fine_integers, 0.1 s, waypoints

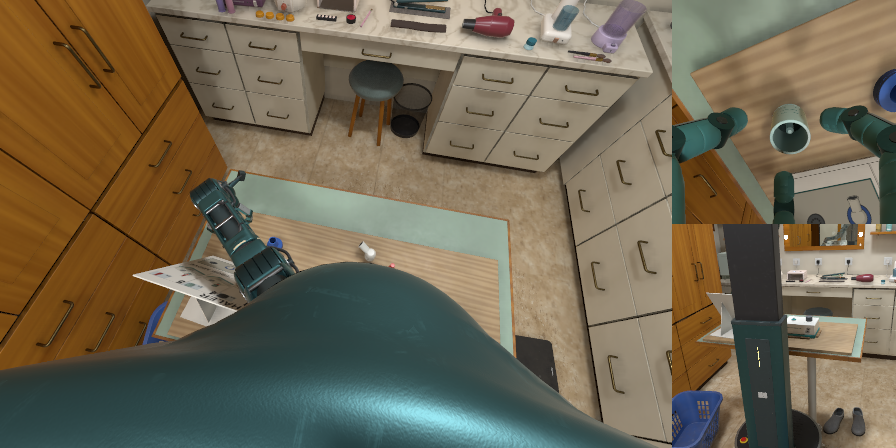R 463 380 98, 0 0 -100, -82 -57 0, 67, tips 0 -42 152, 36 21 153, -36 21 152. Base. Head 9 63. Camera 93 10 894, 45 7 -89, 15 -99 0
46260,38047,9816,-27814,14562,25,6662,0,-4179,15226,3581,2067,15255,-3610,2084,15245,0,0,0,1499,10980

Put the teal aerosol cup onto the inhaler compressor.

45533,37919,8453,-27804,14623,-38,5548,0,-3679,15126,2881,1667,15055,-2910,1684,15045,-6,0,2,1439,10970
